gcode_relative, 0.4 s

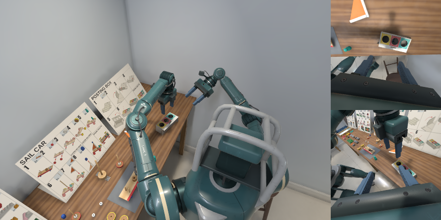R 542 -104 1020, -16 82 -55, 98 17 -4, 70. L 556 31 973, -3 -2 -100, 57 -82 0, 70. Base. Camera -194 277 1730, 68 -21 -70, -29 -96 0

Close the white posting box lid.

M2
